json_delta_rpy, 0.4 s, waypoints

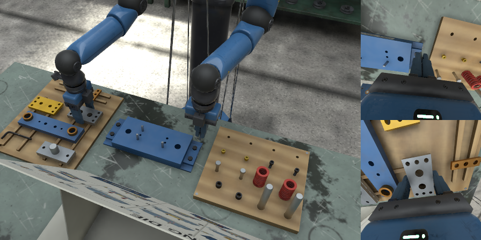R 453 -344 14, 0 0 -100, -99 14 0, 58. L 482 69 64, 0 1 -100, 14 99 1, 6. Base. Camera 1111 138 842, -64 -14 -75, -22 98 1

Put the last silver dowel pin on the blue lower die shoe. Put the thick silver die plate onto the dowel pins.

{"right": {"position": {"x": 0.1, "y": -0.2, "z": -1.3}, "rotation": {"roll": 0.1, "pitch": -0.1, "yaw": 0.0}, "grip": 0.51}, "left": {"position": {"x": 5.9, "y": -83.8, "z": -2.8}, "rotation": {"roll": -0.3, "pitch": -0.1, "yaw": 0.0}, "grip": 0.00}, "base": {"forward": -0.1, "left": 0.0, "turn_left": 0.0}}
